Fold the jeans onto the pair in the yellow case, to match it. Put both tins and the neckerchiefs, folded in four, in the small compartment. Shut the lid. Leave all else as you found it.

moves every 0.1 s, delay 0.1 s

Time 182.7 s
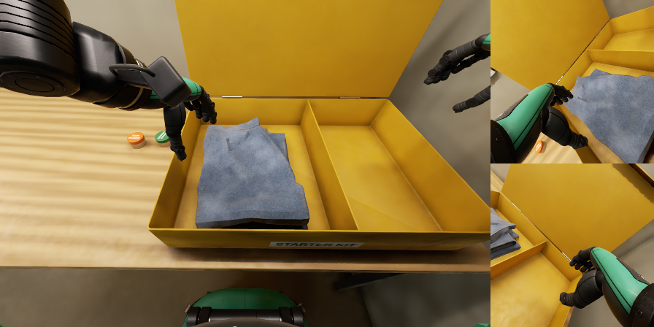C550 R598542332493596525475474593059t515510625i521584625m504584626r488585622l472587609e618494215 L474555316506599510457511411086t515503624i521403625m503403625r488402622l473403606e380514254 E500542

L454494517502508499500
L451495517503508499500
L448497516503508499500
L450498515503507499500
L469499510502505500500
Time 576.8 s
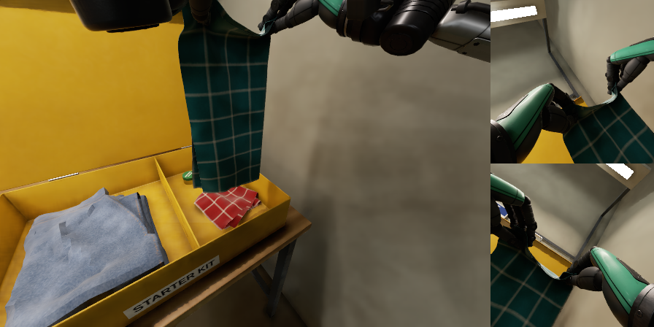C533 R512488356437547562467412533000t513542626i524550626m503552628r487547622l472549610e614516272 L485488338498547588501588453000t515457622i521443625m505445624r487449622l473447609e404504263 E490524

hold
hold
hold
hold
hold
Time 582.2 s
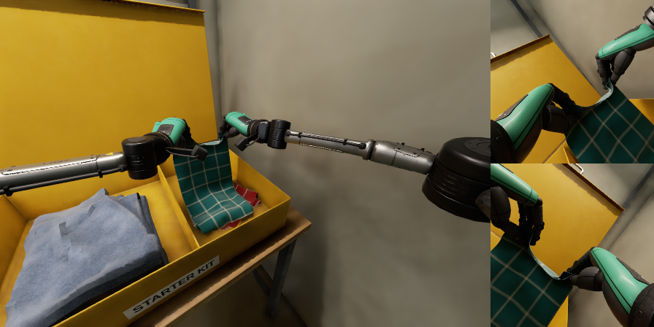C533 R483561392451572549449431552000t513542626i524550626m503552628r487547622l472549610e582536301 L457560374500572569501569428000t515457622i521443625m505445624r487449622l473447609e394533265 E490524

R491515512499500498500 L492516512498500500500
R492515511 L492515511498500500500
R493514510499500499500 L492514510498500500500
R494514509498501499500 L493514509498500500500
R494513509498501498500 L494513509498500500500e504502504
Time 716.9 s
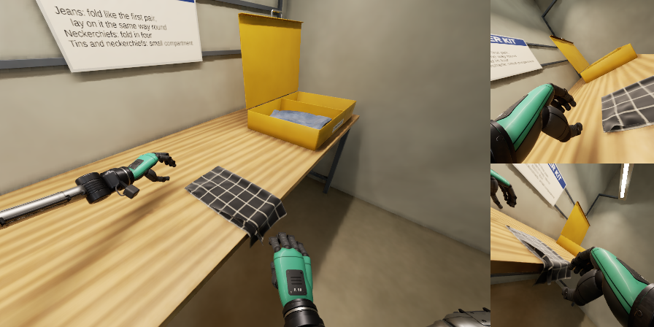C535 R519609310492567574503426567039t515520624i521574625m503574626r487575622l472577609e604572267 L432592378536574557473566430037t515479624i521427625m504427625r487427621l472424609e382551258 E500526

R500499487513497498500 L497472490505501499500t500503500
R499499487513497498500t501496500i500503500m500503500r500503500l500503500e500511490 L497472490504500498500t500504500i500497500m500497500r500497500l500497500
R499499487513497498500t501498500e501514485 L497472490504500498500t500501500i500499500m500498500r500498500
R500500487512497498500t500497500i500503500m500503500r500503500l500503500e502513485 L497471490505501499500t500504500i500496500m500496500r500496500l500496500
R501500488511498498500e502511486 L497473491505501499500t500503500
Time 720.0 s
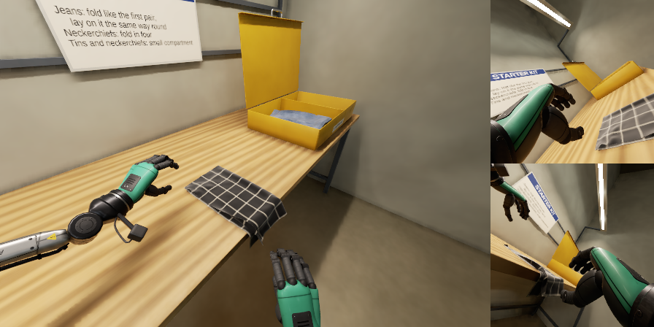C535 R519607302489543590495409542050t515514624i521579625m504579626r487580622l472582609e604580259 L449581351531554578476584451050t515486624i521421626m504421625r487420621l472418609e375547242 E500526

L523488475509510494500e499499496
L521489476508510494500e499498497
L518490478506509494500
L514492482504508495500
L511495486503506497500
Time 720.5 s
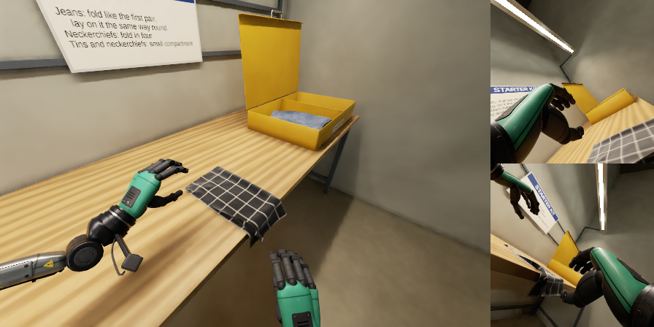C535 R519608302489543590495409542050t515514624i521579625m504579626r487580622l472582609e604580260 L460575339549540578479592466050t515486624i521421626m504421625r487420621l472418609e374546240 E500526

L507496492502504498500
hold
hold
hold
L500499499
hold
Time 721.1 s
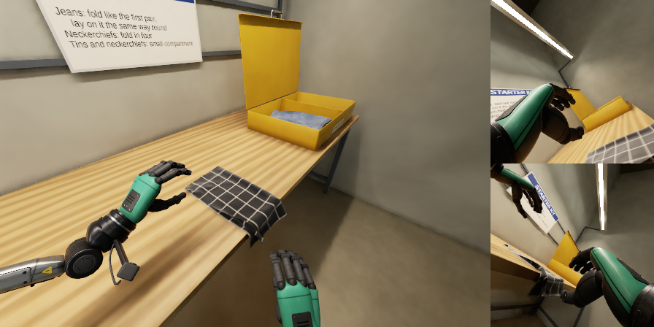C535 R519608302489543590495410542050t515514624i521579625m504579626r487580622l472582609e604580260 L461574337552538577479593469050t515486624i521421626m504421625r487420621l472418609e374546240 E500526

B500497503
B501490508
B502482515
B503474523
B504467530
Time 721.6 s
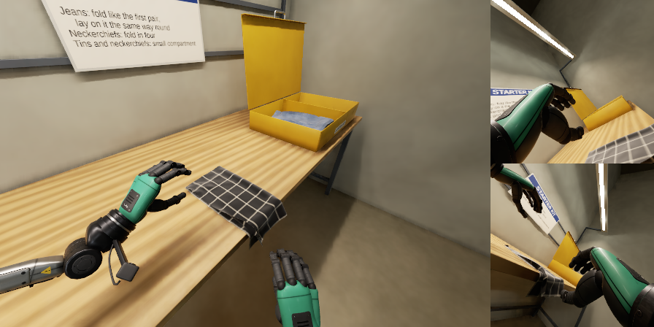C535 R519608302489543590495410542050t515514624i521579625m504579626r487580622l472582609e606580261 L462574336552538577479593469050t515486624i521421626m504421625r487420621l472418609e376546238 E500526

B505460536
B506453541
B507447546
B508443551
L502500501 B509439555
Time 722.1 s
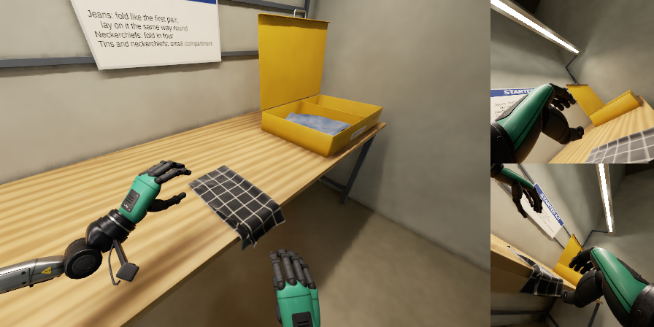C535 R519608302489542590495409542050t515514624i521579625m504579626r487580622l472582609e606580262 L461574336552538577479593469050t515486624i521421626m504421625r487420621l472418609e377546237 E500526

B510435558
B510433559
B510432560
B510432560
B510433560
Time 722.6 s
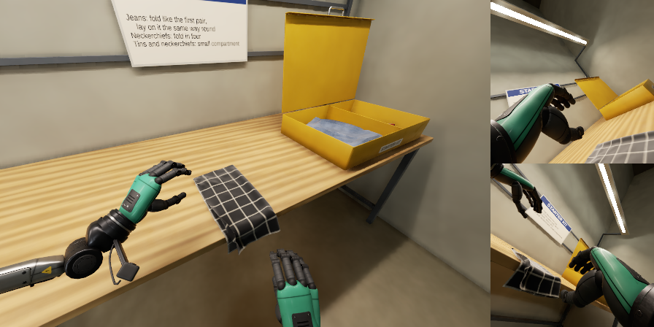C535 R519608302489542590495409542050t515514624i521579625m504579626r487580622l472582609e606580263 L461574337552538577479593469050t515486624i521421626m504421625r487420621l472418609e377547237 E500526

B509436558
B509438555
B508442552
B507447548
B506452542
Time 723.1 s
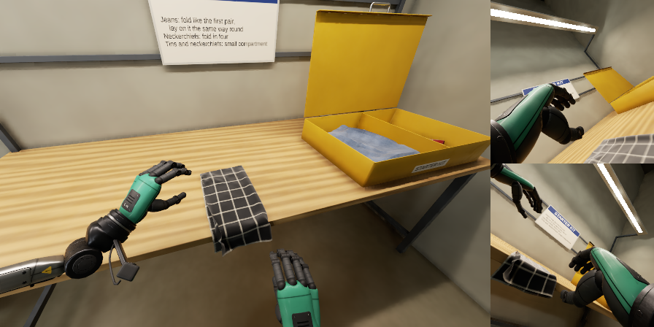C535 R519608302489543590495409542050t515514624i521579625m504579626r487580622l472582609e605580262 L461574337552538577479593469050t515486624i521421626m504421625r487420621l472418609e376547238 E500526

B506458537
B505465531
B503473524
B502481517
B501489510
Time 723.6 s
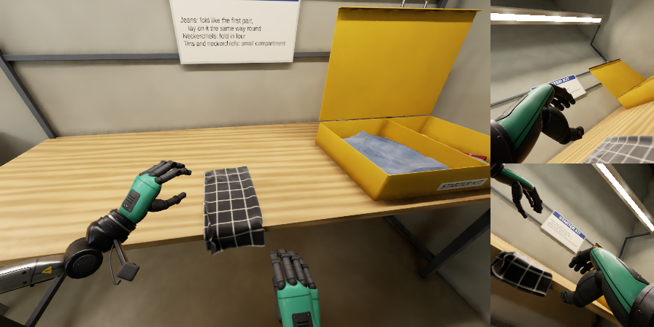C535 R519608302489543590496410542050t515514624i521579625m504579626r487580622l472582609e604580260 L461574337552538576479593469050t515486624i521421626m504421625r487420621l472418609e374546239 E500526

hold
hold
hold
hold
hold
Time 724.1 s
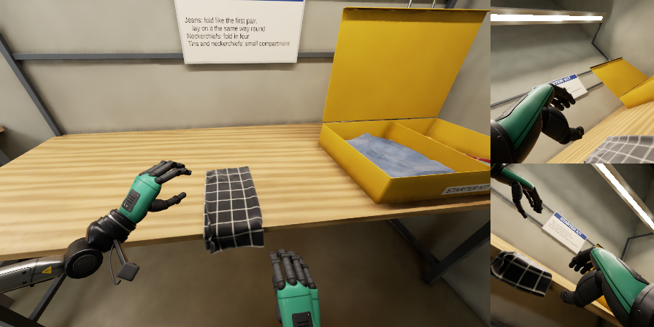C535 R519608302489543590495410542050t515514624i521579625m504579626r487580622l472582609e604580260 L462574337552538577479593469050t515486624i521421626m504421625r487420621l472418609e375547240 E500526

E500505
E500520
E500537
E500543
hold
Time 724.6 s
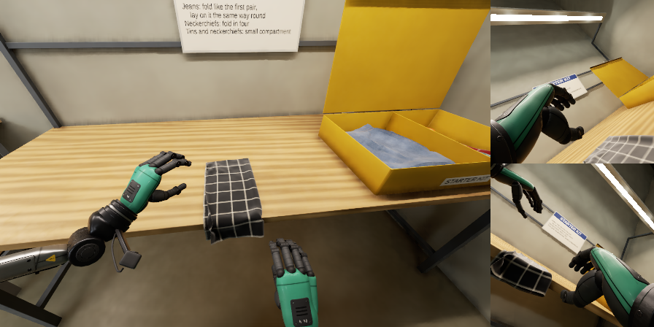C540 R519606303489543590495410542050t515514624i521579625m504579626r487580622l472582609e604578260 L462572337552538577479593469050t515486624i521421626m504421625r487420621l472418609e375545241 E500531

hold
hold
hold
hold
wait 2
R499501503501499500500t500497500i500503500m500503500r501503500l500503500 L498505486502500499500t500503500i500497500m500497500r500497500l500497500
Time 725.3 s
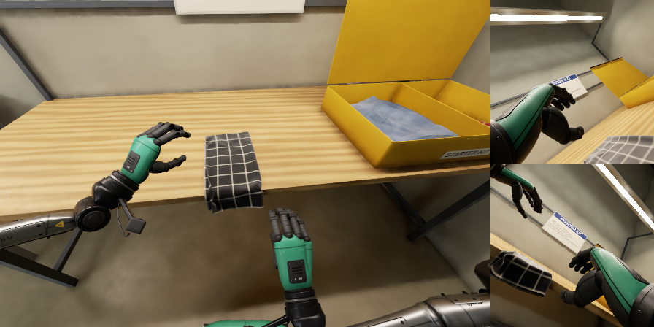C545 R519604303489543590495410542050t515514624i521579625m504579626r487580622l472582609e604576261 L462570338552538576479593469050t515486624i521421626m504421625r487420621l472418609e374543241 E500536

R497503506502498500500i500502500m500502500 L497510472504500497500t500502500i500498500m500498500r500498500l500498500
R496504507503498500500t500495500i500505500m500505500r500505500l501504500 L496513467505500496500t500505500i500495500m500495500r500495500l500495500
R496504507503498500500t500498500i500502500m500502500r500502500l501501500 L497514469506500496500t500502500i500498500m500498500r500498500l500498500
R497504508502497500500t500495500i500505500m500505500r500505500l501502500 L497516474506500497500t500506500i500495500m500495500r500494500l501498500
R497504508502497501500t500498500i500502500m500502500r500502500l500502500 L499517478505500497500t501502500i500498500m500498500r500498500l500499500
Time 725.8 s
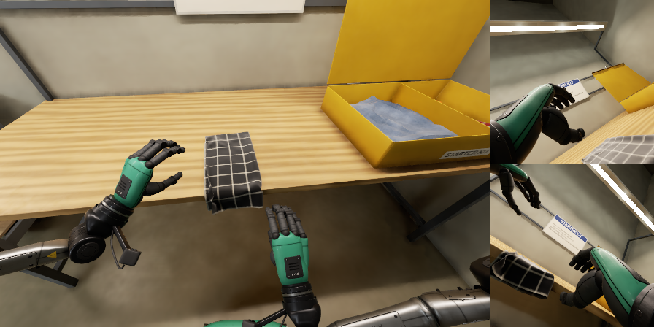C545 R517606307486539591494408538058t515510624i521583625m504584626r488584622l473586610e603576263 L460576325554528579484596476058t514490624i521417626m504416625r487416621l472414610e374543237 E500536

R496505509503498501500t500494500i500506500m500506500r500506500l500503500 L500519481505500497500t501506500i500494500m500494500r500494500l501497499
R495506509503499501500t500498500i499502500m500502500r500502500l500503499 L500520483504500497500t500502500i500497500m500497500r500498500l500497499
R495507510503499500500t500494500i499506500m500506500r500506500l500506498 L500522485504501497500t500506500i500494500m500494500r500494500l500494498
R496506510503499500500t500498500i500502500m500502500r500502500l500503499 L500523486504501497500t500503500i500498500m500497500r500497500l499496499
R496506511504499501500t500494500i500506500m500506500r500506500l499507497 L501525487504500497500t500506500i500495500m500495500r500494500l500495498
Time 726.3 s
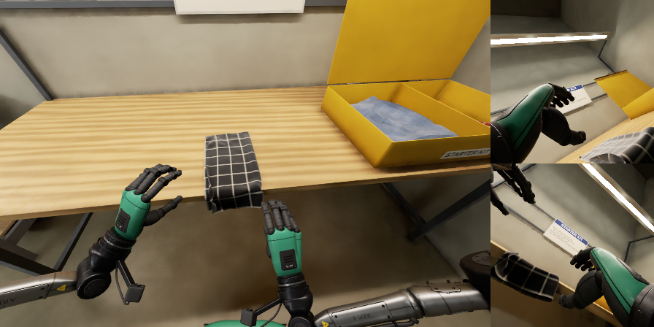C545 R515609312483534593494406533071t515504624i521590626m504590626r488591622l473591609e600578264 L460586315555518581490598485072t515496624i521409626m504410626r487409622l473408608e375550240 E500536

R496507511504499501500t500497500i500502500m500502500r500502500l500503499 L501525489503500498500t500503500r501497500l500498499
R496508510503498501500t500494500i500506500m500506500r500506500l500505498 L502525492503500498500t500506500i500494499m500495500r501495500l500496498
R496508509503498500500t500497500i500503500m500503500r500502500 L502525495504500497500t500503500i500497499r500497500l500499500
R496508507504499500500t500494500i500505500m500506500r500505500l499505498 L502526499504500498500t500505500i500495500m500495500r500495500l500498499e512520516
R497508506504499501500t500497500m500503500 L501527502503500498500i500497500r500497500l500498499
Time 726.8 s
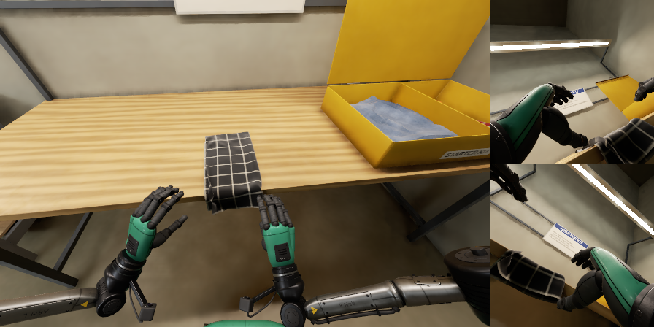C545 R512612318480527594494404526084t515497624i521597626m504596626r488597622l473597606e595580266 L460600311556510582495600492085t515503624i521403625m504403626r488403622l472403606e380561246 E500536

R498509506504499501500t500495500i500504500m500505500r500505500l500504498e491504505 L502527504502500498500t500504500i500496500m501495500r500496500l500496498
R499510506504499501500i500503500e490504505 L503529505502500499500t500503500r500497500
R499509505504499501500t500496499i500504499m500505499r500505500l500503498 L503528507502500499500t500504499i500496499m500496499r500496500l499493497
R498508505504499501500l500502499 L504526509502500498500m500497500r500497500
R498507506504499501500t501496499i500503499m500504500r500504500l500503498 L504521510503500498500t500504499i500496499m500496500r500496500l500496498
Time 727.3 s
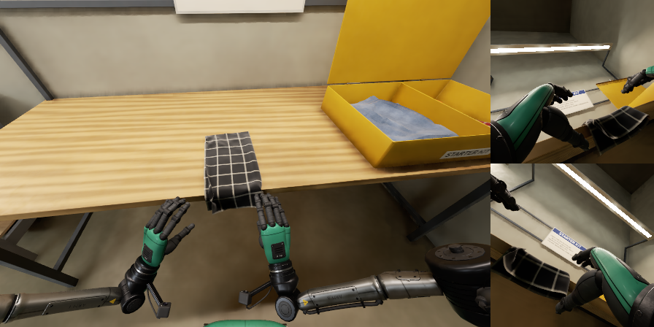C545 R512617321478519596496402518096t515491624i521602625m504603625r487604622l472601604e590583268 L462614313556504582498600497096t515509624i521397625m504397625r488397622l472398604e390573253 E500536

R498506508505499501500 L505516511503499498500
R498504511506499502500 L507511514503499498500
R497504514506500502500 L509508517503500498500
R497503515506500501500 L511505520503500498500
R497502516506500501500 L513503522503500498500
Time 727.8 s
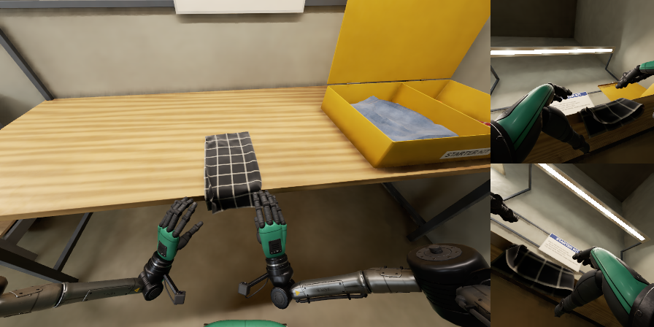C545 R510619327476508597498400508096t516488623i521606624m504606625r487607622l473601604e584586269 L465621321557496582503600504096t515513623i522394624m504394625r487393622l472396602e400581258 E500536

R497501517506500502500 L514501523
R496501517506500502500 L515500523
R496501515505500501500 L514499520500499500500
R497500511505500501500t500503501i500498501m500497500r500498500l499501499 L511499515t500497501i499503501m500503500r500502500l500501501
R499499506t500505502i500497501m500499500 L507498507t500494502i499502501m500501500
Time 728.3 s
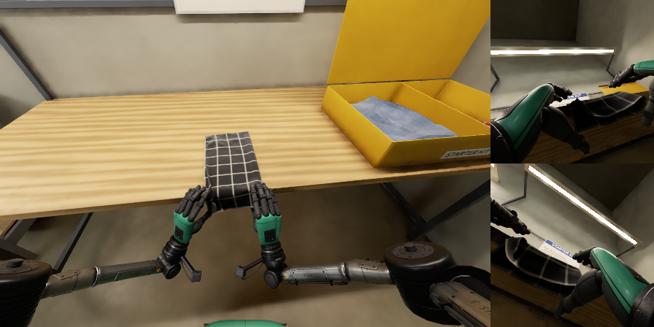C545 R508620335476497597501400497096t516488623i521606624m504606626r487606622l473601604e576588271 L473622332556492582504600506096t515512623i521394624m504394625r487393622l472396602e409585263 E500536

R500498501t499502501i500498501m500498500l499500500 L505497502t500496501m500501500l499500500
R500497499t499502501i500497501m500499500r500497500 L503497500i500501500r500505500
R500497499t500506501i500495501m500497500r500494500l499499500 L503496499t500494501i500503501m500503500r500506500
R501497498499500500500t500502500i500499500m500498500r500499500 L502496497499500501500t500491502i500504501m500504500r500506500
R501497497498500499500t500504500i500497500m500495500r500496500l500499501 L503497495498500501500t500498500i500498499m500501500r500501500l500501501
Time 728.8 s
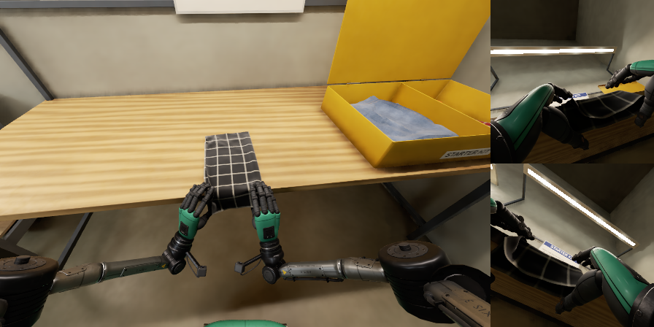C545 R508618336476495597501400495091t515495625i521599626m504603625r487600622l473597606e576588271 L475620333556493583504600506091t515505625i521401626m504397625r488400622l471396602e408584264 E500536

R500497496497500499500t500503500i500497500m500495500r500496500 L503497492498500501500t500498499i500500499m500505500r500503500l501505503
R500497496497500499500t500505500i500496500m500495500l500499501 L503497490498500501500i500502499r500504500l501508504
R501497496497500499500t500504500i500497500m500495500r500496500 L503497489498500502500t500498500i500504500m500505500l501508504
R501497495t500504500i500498500m500495500r500496500l500497501 L503497489t500496500i500505500m500505500r500505500
R501497495498500500500t500504500i500497500m500495500r500496500l500497501 L503497490499501501500t500495500i500505500m500505500r500505500l500502501e494494500
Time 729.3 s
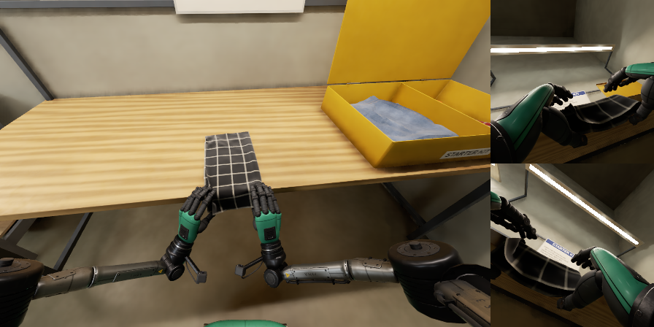C545 R508617334476501597500400501080t515500625i521595626m504595625r488595622l473593608e580586271 L477619329556498583501600502082t515501625i521404625m504403625r488405622l473404607e403582262 E500536

R501497495497500500500t500504500i500495500m500495500r500496500l500497501 L502497492498501501500m500505500r500505500l500504501
R501496495t500504500i500498500m500495500r500496500 L502495494t500496500i501504500m500505500r500505500l500504502
R501496495t500504500i500496500m500495500r500496500l499498500e503496502 L502495494t500496500i501505500m500505500r500505500
R501496495t500504500m500495500r500496500 L501495495t500496500i500505500m500505500r500504500l500505501
R500496495t500504500i500495500m500495500r500495500l499499499 L501494496t500496500i500505500m500505500r500505500l500507501
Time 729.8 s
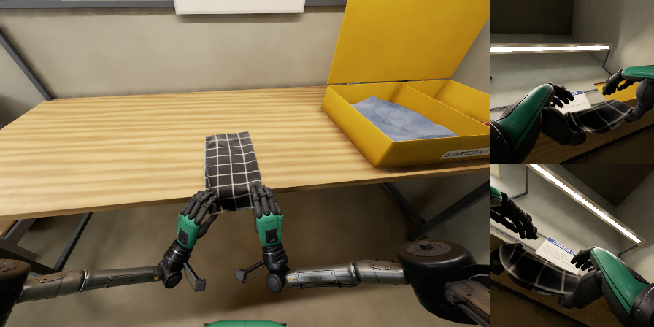C545 R509616331476503597499400503068t515506625i521590626m504588625r488589622l473585610e583584271 L478617325556500583500600500068t515494625i521411625m504411625r488413622l473409609e401580261 E500536

R501495496t500504500i500498500m500495500r500495500l499502499 L501494496t500496500i500505500m500505500
R501494496t500504500i500496500m500495500r500495500l499503498 L501493497t500496500i500505500m500505500r500505500l500505500
R501495496t500504500i500492500m500496500r500495500l499503498 L501494497t500496500i500505500m500505500
R501496496t500504500i500491500m500495500r500495500l499508498 L501494498t500496500i500505500m500505500r500505500l500504500
R501495497499500499500t500504500i500497500r500495500 L500494499t500496500i500505500m500505500
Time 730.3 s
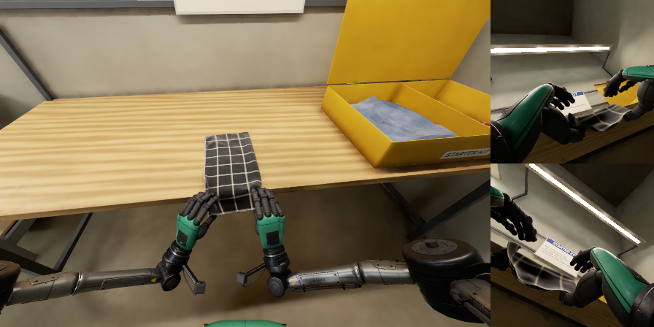C545 R509614329476504597499400504054t515512625i521582626m504580625r488581622l473583611e585584271 L478614323556500583500600500054t515488625i521419625m504419625r488420622l473418609e399578260 E500536

R501495498t500504500i500495500m500495500r500495500 L500494499t500496500i500505500m500505500r500505500l499504500
R501496498498500500500t500504500r500496500 L501495499t500496500i500504500m500504500
R500497499498500500500t500504500 L501495499t500496500i500503500
R500497499i500497499r500496500 Lr500504500l500505500
Rt500508499i500494499m500497499r500493500 Lt500491498i500505499m500503499r500506500l500506500
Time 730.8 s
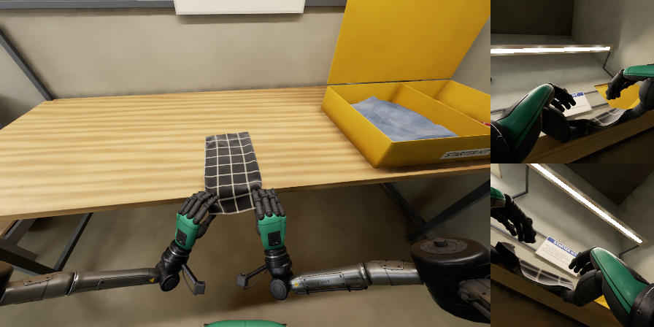C545 R510612328476507597499400506043t515517625i521575626m504575625r488575622l472590609e588582271 L479611323556500583500600500042t515482625i521425625m504425625r488425622l472423609e397577260 E500536

Rt499500500i500498500m500499500r500499500l500495500 Lt500498500i500501500m500501500r500501500l500501500
R500500500t499500500i500501500r500503500l500486500 Li500499500r500497500l500497500
Rt500498500m500501500r500504500l500488500 Lt500503501
hold
L499500500
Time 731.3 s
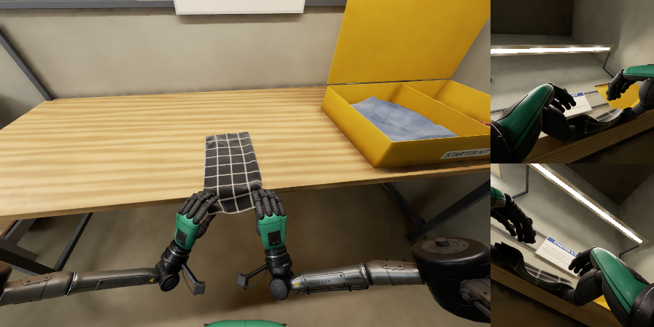C545 R510611328476506597499400506039t515519624i521574625m504574625r488575622l472578609e588582271 L479611323556500583500600500039t515480624i521426625m505426625r488426622l472424609e397577260 E500536

hold
hold
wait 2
R500500500t500502500i500499500r500495500l500495500 L500501500t500497500i500501500r500505500l500504500
R500501500t500507499i500496500m500499500r500494500l500494500 L500502501t500492499i500503500m500502500r500506500l500506500
R500502500t500504500i500495500m500496500r500496500l500496500 L500502501t500496500i500505500m499505500r500504500l500504500
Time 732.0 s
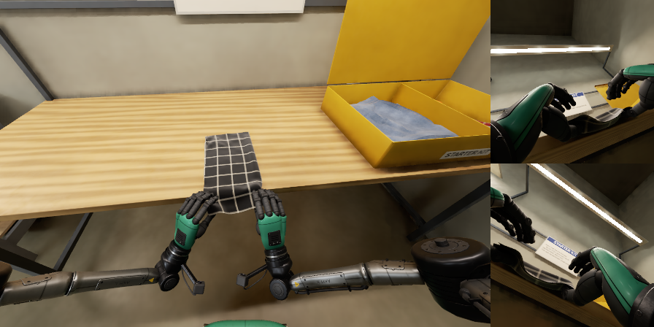C545 R510612328476506597499400506037t515521624i521573625m504574625r488571622l472573609e587582271 L478612323556500583500600500036t515478624i521427625m505426625r488429622l472427609e398577260 E500536

R500502500t500504500i500495500r500496500l500496500 L500502500t500497500i500501500m500501500r500503500l500503500
R500502500t500502500i500496500m500496500r500498500 L500502500t501492498i500504499m500503499r500503500l500503500
R500502500t500503500i500495500m500496500r500496500l500496500 L500502500t500496500i500504500m500504500r500504500l500505500
Rt500503500m500496500 L500502500r500503500
R500501500t500503500i500495500m500496500r500495500l500495500 Lt499499501i500503500m500504500r500504500l500504500
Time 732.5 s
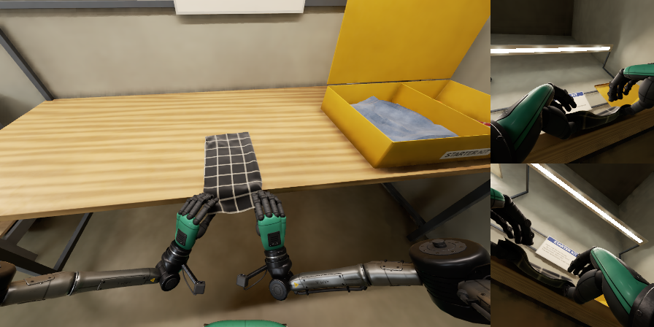C545 R510613328476506597499400506025t515526624i521565625m504567625r488566622l472568609e587583270 L478613323556500583500600500023t515471624i521433625m504432625r488434622l472433609e398578260 E500536

R500501500t500503500m500496500 L501501500t500497500i500504500m500505500l500503500
Rt499503500m500496500 L501501500t500497500i500504500m500505500
R500500500t499503500 Li500504500
Rt500502500i500498500m499500500r500496500l500496500 L500500500t500496499i500501500m500501500r500504500l500503500
Rt501508498i500494498m500499499r500495500l500495500 Lt500499500i500501500m500502500r500503500
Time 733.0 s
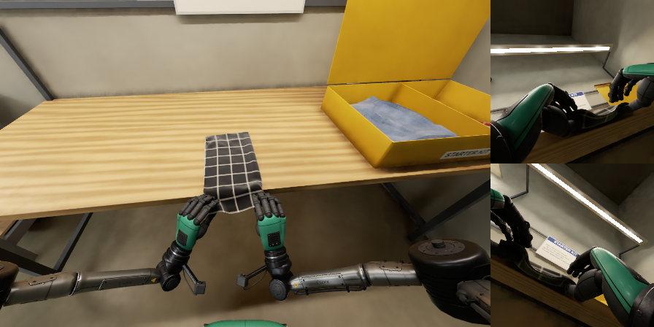C545 R510613328476506597499400506016t515530624i521561625m504563625r488562622l472563609e587583270 L478613323556500583500600500015t515468624i521438625m504438625r488438622l473436609e399578260 E500536

R500500500t500503500i500498500m500497500r500498500l500499500 L500500500t500499500m500501500r500505500l500504500
Rt500503500i500499500m500499500r500497500l501498500 Lt500493498i500504499m500503499l500503500
Rt501508498i500497499m500498500 L500500500t500501500i500501500m500501500r499500500l500501500
R500500500t500498500i500501500m500501500r500501500l500501500 Lt500494498i500503499m500502499r500502500l500502500
Rt500504499i500498500m500498500r500498500l500497500 L500500500t499503502i500500501m500500501r500498500l500498500
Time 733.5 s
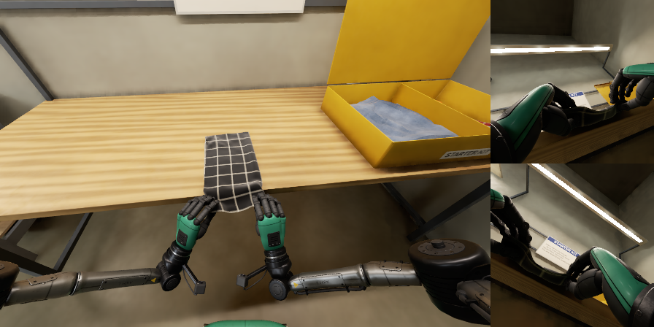C545 R510613328476506597499400506005t516538623i521557624m504561625r488557622l473560609e587583270 L478614323556500583500600500009t515464623i521440625m504440625r487442622l473440609e399578260 E500536

Rt499496502i500503502m500499501r500503500l500502500 Lt500498500i500501500m500501500r500502500l500502500
Rt500501500i501500500m500499500r500498500l500498500 Lt501492497i500504498m500503499r500502500l500502500
Rt501508498i500496498m500497499r500497500l500497500 Lt500499500i500503500m500503500r500501500l500501500
Rt500499500i500499500m500499500r500498500l500498500 L500500500t500499500i500501500m500501500r500503500l500502500
R500500500t500504499i500497500m500498500r500497499l500497500 Lt500494498i500503499m500501499
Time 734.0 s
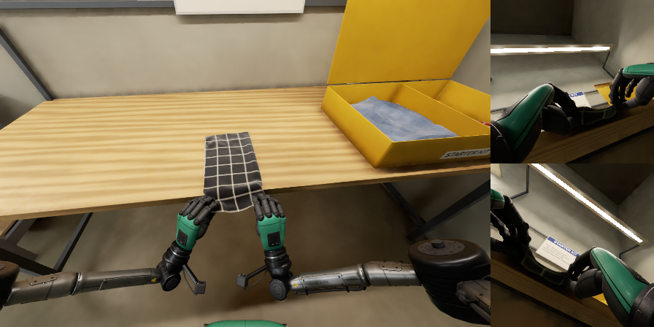C545 R510614328476506597499400506002t516540623i521556624m504558625r488555622l472557609e587583270 L478614323556500583500600500003t515461623i521443625m504443625r487444622l473442609e399578260 E500536

Rt501510496i500494498m500497499 Lt502483494i499508497m500504498l500503500
Rt502517493i499490496m500495498r500498500 Lt502483493i499508497
Rl500499500
L500500500r500501500
Rr500499500l500499500 Lm500503499
Li500509497
Ll500501500
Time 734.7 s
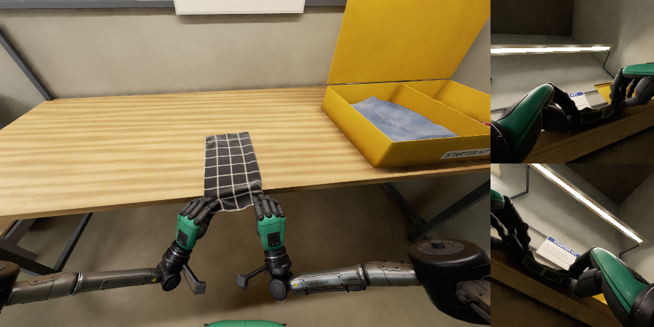C545 R510614328476506597499400506000t516542622i520555624m504555624r488552622l472554609e586583270 L478614323556500583500600500000t515456622i521443625m504445624r487447622l473445609e399579260 E500536

Rt502514494
Ri500490496 Lr500501500
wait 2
Rm500498499
R500499500 L500499500
R500490506499500499500 L499490506498499501500
R499480513498500499500i499490497 L498480514497499503500
R499474516498500500500 L497474517496499503500
R499473516498500500500e510484509 L497473517496499503500i499510497
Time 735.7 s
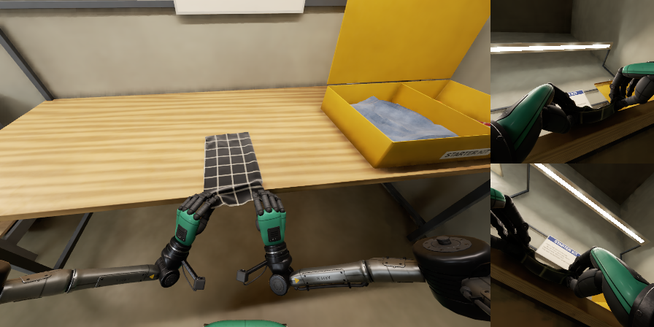C545 R509608332476508597498400508000t516543622i521556625m504554623r488552622l472554609e589580272 L478609327556504583498600497000t515456622i521443625m504445624r487448622l473445609e395574261 E500536

R499472516498500499500t502514495r500499500l500499500e509483509 L498473517495500503500
R500473517497500499500i499489496m501498500e510484507 L499473518495500503500
R501473517497500499500e510484505 L499473518496499502500t502486495m501503499
R501473518497499499500t502514494m501496499r500499500l500499500e510484505 L499473518497498502500
R500471519497499499500t502515494i499488495r500499500e509483505 L499473519497498502500i500510496l500501500
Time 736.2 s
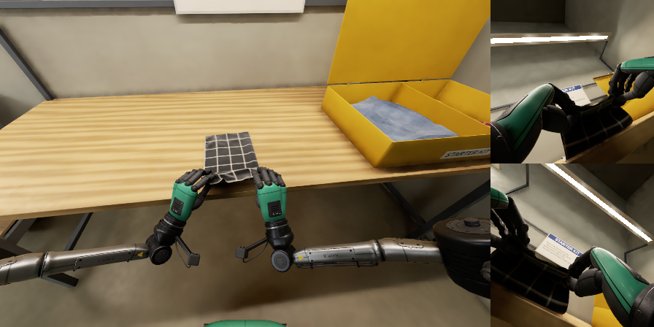C545 R509594341476514596496401513000t516544622i522556626m504555624r488552622l472554609e595571276 L477594337554514583493599488000t515455622i520443625m504445624r487448622l473445609e389564260 E500536

R500473519497499499500e508483505 L500473519497499502500t502486494i500511496m500505498r500501500
R501472519497499500500r500499500 L500472519497499502500
R502472519496499499500i498487495l500499500 L501473519497499502500
R501471519496499499500 L501472518497498502500t502486494l500501500
R502471518496499499500 L501471517497498502500i499512496
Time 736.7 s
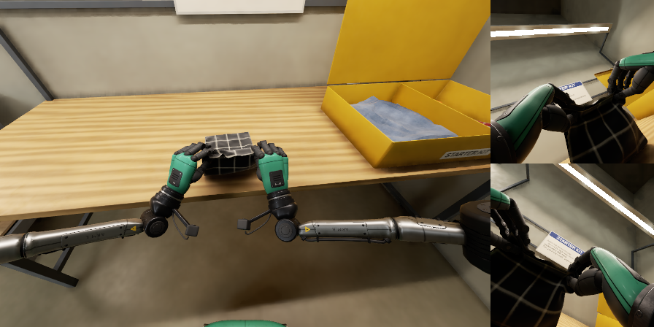C545 R509579351475521595494402520000t516544622i522556626m505555624r488550622l472552609e599562278 L477580348551521583489598482000t516455622i521443625m504446624r487449622l473446609e386558261 E500536

R502470516497499499500e507481503 L501470515497499502500e497486503
R503468514497499499500m500496498e508480503 L502468513497499502500r500501500e497486504
R504467513497499499500e509480501 L503467511497497502500t502485493e497488503
R505466513497498499500 L504467510497497501500e498489503
R506462513497498499500 L504463509498497501500
